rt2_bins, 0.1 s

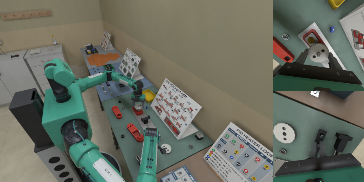R 450 -324 830, 0 0 -100, -87 -50 0, 9. L 557 82 891, 0 0 -100, 69 -72 0, 71. Base. Camera 183 -775 1713, 32 75 -58, 91 -42 -4

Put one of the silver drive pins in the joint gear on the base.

0 129 129 135 128 128 128 255 128 128 123 128 128 128 113 128 128 128
